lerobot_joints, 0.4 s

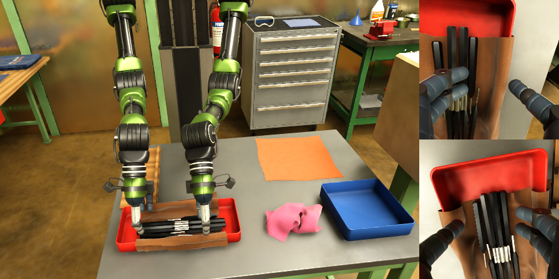R joints -14 42 54 -9 -59 -165, 752 -64 917, -4 0 -100, -100 -3 4, 62, tips 0 -40 146, 12 39 147, -12 39 147. L joints -12 37 61 -16 -54 -157, 768 110 919, 12 1 -99, 99 12 12, 48, tips 0 33 145, 12 -33 146, -12 -33 146. Torso joints 658. Base. Camera 1353 162 1560, -84 -4 -54, -3 100 -4
{"right_j1.pos": -14.4, "right_j2.pos": 42.3, "right_j3.pos": 53.7, "right_j4.pos": -9.3, "right_j5.pos": -58.8, "right_j6.pos": -165.1, "right_grip.pos": 49, "right_thumb_x.pos": 0.0, "right_thumb_y.pos": -39.7, "right_thumb_z.pos": 145.6, "right_index_x.pos": 11.5, "right_index_y.pos": 39.5, "right_index_z.pos": 146.7, "right_middle_x.pos": -11.5, "right_middle_y.pos": 39.1, "right_middle_z.pos": 146.7, "left_j1.pos": -11.7, "left_j2.pos": 37.1, "left_j3.pos": 61.1, "left_j4.pos": -16.5, "left_j5.pos": -53.8, "left_j6.pos": -157.3, "left_grip.pos": 38, "left_thumb_x.pos": 0.0, "left_thumb_y.pos": 32.5, "left_thumb_z.pos": 145.2, "left_index_x.pos": 11.5, "left_index_y.pos": -32.7, "left_index_z.pos": 146.4, "left_middle_x.pos": -11.5, "left_middle_y.pos": -32.9, "left_middle_z.pos": 146.3, "t1.pos": 657.5, "forward.pos": 0.0, "left.pos": 0.0, "turn_left.pos": 0.0}

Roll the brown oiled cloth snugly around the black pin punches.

{"right_j1.pos": -15.6, "right_j2.pos": 43.8, "right_j3.pos": 50.3, "right_j4.pos": -11.3, "right_j5.pos": -53.0, "right_j6.pos": -163.0, "right_grip.pos": 43, "right_thumb_x.pos": 0.0, "right_thumb_y.pos": -35.7, "right_thumb_z.pos": 145.6, "right_index_x.pos": 11.5, "right_index_y.pos": 35.9, "right_index_z.pos": 146.7, "right_middle_x.pos": -11.5, "right_middle_y.pos": 36.1, "right_middle_z.pos": 146.7, "left_j1.pos": -11.4, "left_j2.pos": 38.9, "left_j3.pos": 56.5, "left_j4.pos": -18.5, "left_j5.pos": -48.1, "left_j6.pos": -155.6, "left_grip.pos": 33, "left_thumb_x.pos": 0.0, "left_thumb_y.pos": 28.5, "left_thumb_z.pos": 145.2, "left_index_x.pos": 11.5, "left_index_y.pos": -30.3, "left_index_z.pos": 146.4, "left_middle_x.pos": -11.5, "left_middle_y.pos": -29.9, "left_middle_z.pos": 146.3, "t1.pos": 657.5, "forward.pos": 0.0, "left.pos": -0.2, "turn_left.pos": 0.0}
